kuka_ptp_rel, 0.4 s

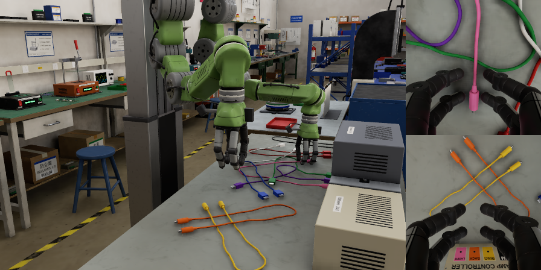R joints 41 -21 65 73 69 -158 -62, 360 -441 190, 0 0 -100, 0 100 0, 18, tips 19 -17 146, 18 17 147, -18 17 147, -18 -17 146. L joints -3 -17 51 54 37 -110 -23, 448 172 15, -4 -3 -100, -48 88 0, 25, tips 19 20 146, 18 -21 147, -18 -19 146, -18 19 146. Torso joints 806. Base. Camera 653 -1273 487, -39 88 -25, 92 40 -2

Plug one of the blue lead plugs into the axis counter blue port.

R: GRIP(18.4)
L: PTP_REL {A1 -0.04, A2 -0.10, A3 0.07, A4 0.06, A5 0.02, A6 -0.04, A7 0.06}
L: GRIP(13.9)
L: SET_thumb({thumb_x -0.1, thumb_y -6.5, thumb_z -0.1})
L: SET_index({index_x 0.0, index_y 6.5, index_z 0.1})
L: SET_middle({middle_x 0.0, middle_y 5.7, middle_z -0.1})
L: SET_ring({ring_x 0.0, ring_y -5.8, ring_z -0.2})
